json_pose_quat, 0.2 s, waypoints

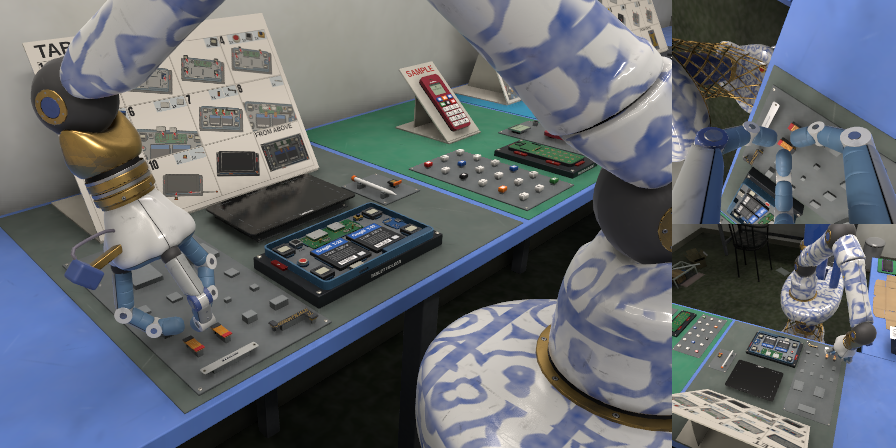R 401 246 40, -31 -18 -93, 95 -8 -31, 17, tips 0 -17 133, 14 8 132, -14 8 132. Base. Camera -84 497 419, 65 -61 -45, -68 -73 -1
{"arm": {"position": [0.401, 0.246, 0.040], "rotation": [0.043, -0.711, -0.678, 0.181], "gripper": 0.017, "thumb": [0.000, -0.017, 0.133], "index": [0.014, 0.008, 0.132], "middle": [-0.014, 0.008, 0.132]}, "base": [0.000, 0.000, 0.000]}

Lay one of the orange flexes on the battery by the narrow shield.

{"arm": {"position": [0.403, 0.245, 0.022], "rotation": [0.041, -0.705, -0.684, 0.181], "index": [0.014, 0.008, 0.133], "middle": [-0.014, 0.008, 0.133]}, "base": [0.000, 0.000, 0.001]}
